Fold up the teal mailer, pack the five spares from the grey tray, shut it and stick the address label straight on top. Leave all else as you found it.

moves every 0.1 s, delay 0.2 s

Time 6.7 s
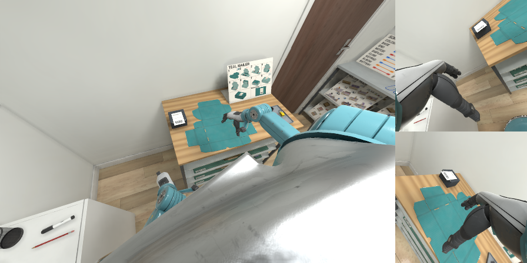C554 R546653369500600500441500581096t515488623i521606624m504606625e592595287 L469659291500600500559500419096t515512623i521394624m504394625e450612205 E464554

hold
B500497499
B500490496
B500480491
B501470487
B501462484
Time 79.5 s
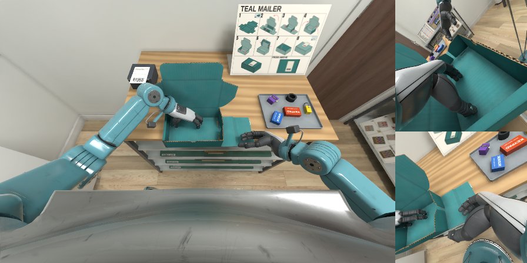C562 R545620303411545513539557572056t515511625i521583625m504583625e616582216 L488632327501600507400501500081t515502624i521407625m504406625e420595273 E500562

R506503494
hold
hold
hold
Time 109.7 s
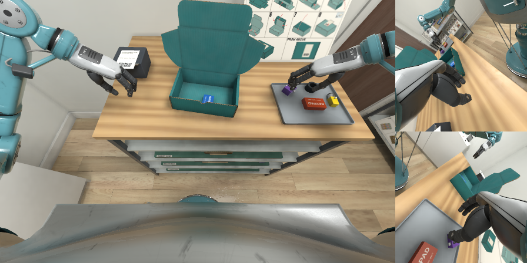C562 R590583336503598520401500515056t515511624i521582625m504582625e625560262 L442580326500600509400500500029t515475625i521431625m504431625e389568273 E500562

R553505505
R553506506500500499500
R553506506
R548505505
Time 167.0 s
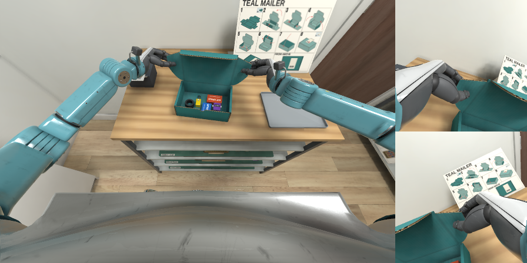C562 R546590366425542551557500582004t515536625i521557626m504555626e619564270 L474590376586543527530499405008t515466624i521441625m504444625e403581278 E500562

R489500487500518500500t501506498i499498499m501493498 L506500484501482500500t501501500i500505500m500499499
R487501488500518500500t502511497i499496498m501492498e475520513 L508500486500482500500t501498499i500501499m500504498
R485501489500518500500t502512497i499495498m501491497 L510500486500482500500t501493498i500503498m500505499
R483501491500518501500t502510497m500490496 L512501487500482500500t501488496i500505497m500505498e537517488
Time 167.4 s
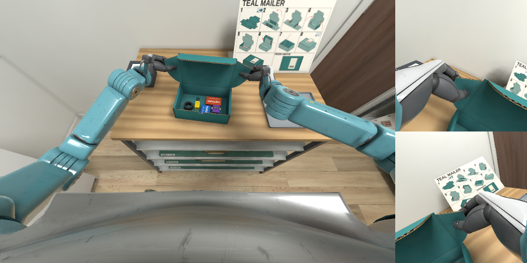C562 R544590360440542568575500567002t514538624i521553625m504556627e614572272 L475590371577543547552500414005t515464624i521446626m505443626e412594269 E500562

R481501493500517501500 L515502489500482500500t502490497m500505498e533511494
R480501496500517500500t503508497i500494497m500490495e454525513 L518502491500482500500t502494498m500507497e531506500
R480501498500517500500e449527509 L520502492500483500500i499506498e531503504
R481501500499518500500e447523507 L520502494500483500500e531500508
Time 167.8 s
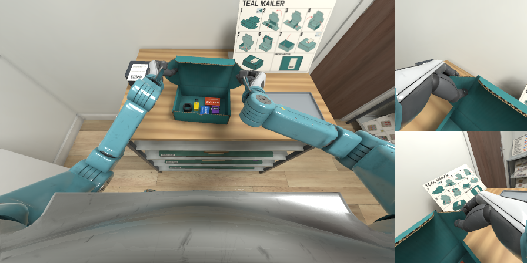C562 R539590357460542581589500545000t514541624i521554625m504556627e600580278 L478590366562543566573500431000t514459622i521446625m504443626e426601265 E500562

R483503497499514501500t500509497i500494498m501496498e455519501 L517504492500486500500e521498507
R486507489500506501500e473518490 L512508486t502497500m501508496e503499502
R489512483e487518482 L507512482500499499500e489501497
R491515482t499508497m500492496e492518478 L505517482t501499500i500508497m500509496e486502494
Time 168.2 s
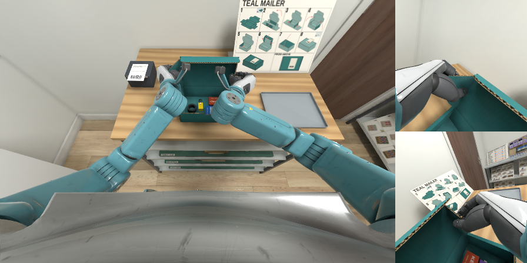C562 R534590356482542589598500520001t517540624i521557625m504554626e580590280 L482591364543543579588501452000t514458622i521445625m504443626e437601267 E500562

R492518484e493517477 L503521483e489504489
R493520487e493516476 L502524485
R495519489t500508498i498488496m501495498e495514476 L501524487498502500500t501496499i499505499
R497520489499496500500e499513476 L501525488497504500500
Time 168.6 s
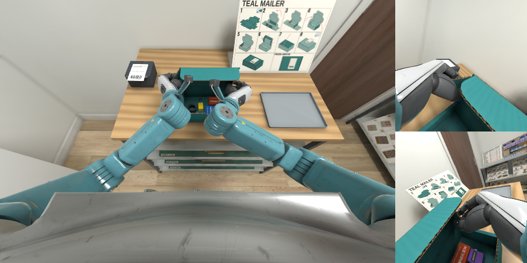C562 R532596349483542589598500519002t516540624i522560627m504554626e576597271 L482595357542541581588501453000t515460623i521447625m504442626e432602264 E500562

R500519491499494500500t495506498i499487496e507509478 L500524491497506500500i499504498e490506483
R502517493499492500500e514504482 L498522493498507500500t499496498i499505497
R503513495499493500500 L498517495498507500500
Rt501506498i499495498m500498499 L499511497t499494498m501509496
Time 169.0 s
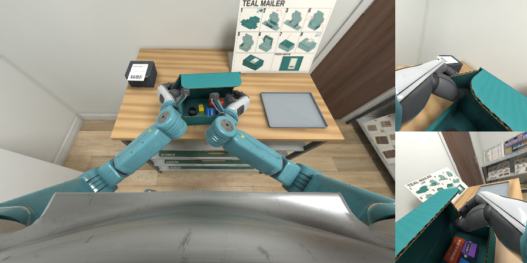C562 R532602344480542589597500522000t519541624i521557626m504552625e576602262 L481601352545541579587501450001t516460623i521447625m504442626e428604258 E500562

Rt501505499i499498499m500499500 Li500503499m501507497
Rt501503499i499499499
Ri500498499
Rt500504499i500497499
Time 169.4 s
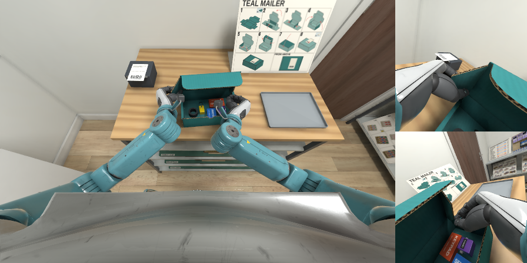C562 R532606343474542587596500528000t515543623i521553625m504549624e580602259 L480604351550542576584501445000t516462624i520448624m504445625e424604256 E500562

Rt500505498i500496498 L500500500500500500500
R500500500t500503499i500497499
hold
Rt500504499i500496499
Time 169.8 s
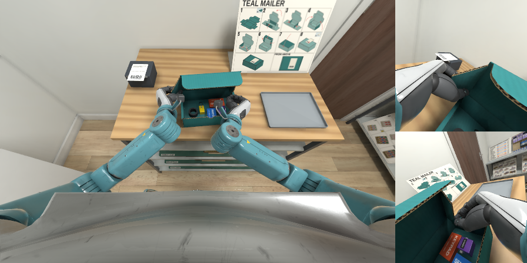C562 R532605343474542587596500528000t515543623i521554625m504550625e580602259 L480604351550541576584501445000t515462624i521448624m505445625e424604256 E500562

Rt500505498
Rt500501500i500498500m499500500
Rm499500500
Rm500499500 L500500500500500500500
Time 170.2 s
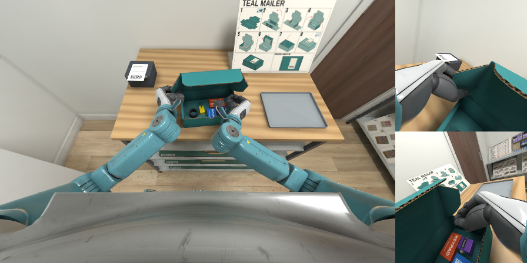C562 R532605343474542587596500528000t515543623i521553625m504550625e580602259 L480603351549541577584501445000t515462624i521448624m505445625e424604256 E500562

hold
Lt499493498i500502500
hold
R501500499500499500500 Lt499494498i500501499
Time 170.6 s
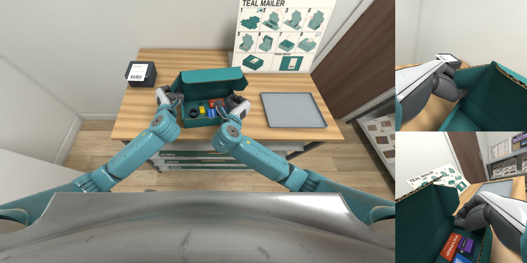C562 R532605343474542587596500528000t515542624i521553625m504549625e580602259 L480603351549541577584501446000t515462624i521448624m505445625e424604256 E500562

R510495491500494500500t500497500i500502500m500505500 Lt500498499i500501499m500502499
R520490482500487500500t500488501i500511501m500516502 Lt500501500i500499500m500499500
R525487479500483500500t500481501i500515501m500519501 Lt500501500
R524485483500482500500t500483501i500516500m500513500 Lt500502500i500498500m500498500
R521483499500482500500t500489500m500510499e554464494 L500498496499502500500t500503500i500497500m500498500
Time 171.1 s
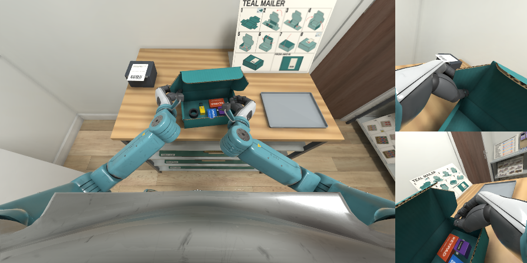C562 R536603339466542584593500537001t515539624i521556625m504554625e590600255 L480603351549541577584501446002t515463624i521448624m505445625e424604256 E500562

R520481515500483500500e547458505 L498494492499503500500t500505500i500493500m500494500
R519479526500483500500 L496490490499503500500t500511500i500487500m500489499
R518479529500483500500 L496488490499503500500t500512501i500485501m500487500
R513486520500489500500 L496487490499503500500t500510500i500488501
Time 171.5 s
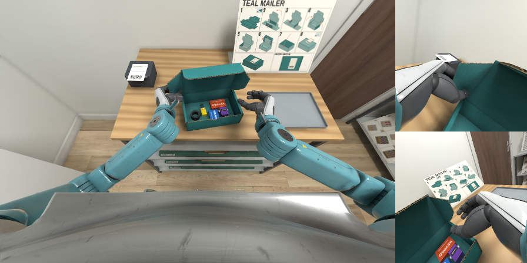C562 R545596337446542572580500560033t515523625i522571625m504570625e612586252 L479602349551542575583500444008t515466624i521444624m505441625e422604255 E500562

L496488490500503500500
L496488490500503500500
R500500500 L495488491499503500500i500499500
L497492494
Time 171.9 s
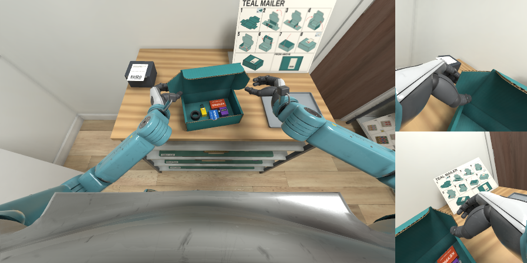C562 R549590345434542562569500572035t515522625i522572625m504572625e621574254 L478597345554542572580500440033t515477624i521430625m505428625e418603254 E500562

hold
Lm499500500
Lm499501500
hold
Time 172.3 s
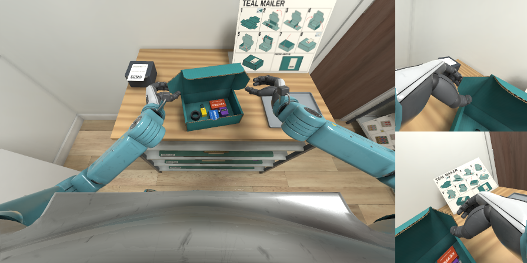C562 R549590345435542563569500572035t515522625i522572625m504572625e621574254 L477593342556543571578499438035t515478624i521429625m504428625e416602253 E500562

R499500501 L499500501 B499499500
R498500502 L498500502 B498498500
R497500502 L496500503 B498496501
R495500503 L495500504e493497503 B497494501
R493501505 L494500505 B495492501
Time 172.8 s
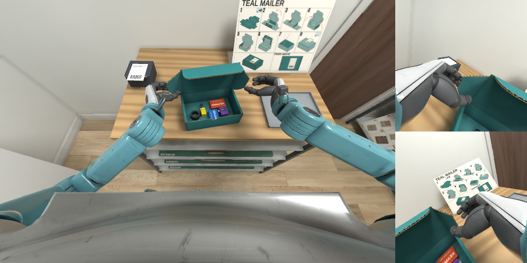C562 R549590346435542563569500572035t515522625i522572625m504572625e620575254 L476593343556543571578499438035t515478624i521429625m504428626e415602254 E500562

R492500505 L493500506 B494491502
R491500505500501500500 L491500506500501500500 B493490502
R490500506 L490500508 B493489502
R490500507 L489500508 B493488502
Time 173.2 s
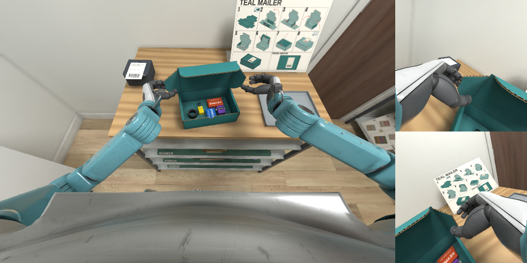C562 R546590348435542563569500572035t515522625i522572625m504572625e617577257 L473594345557543570578499438035t515478624i521429625m504428626e412601255 E500562

R490500508 L489500508 B492487502
R489500507 L489500509 B492487502
R489500507500501500500e489505511 L489500509501501500500 B492487503
R488500508e489505511 L488500509 B492488503
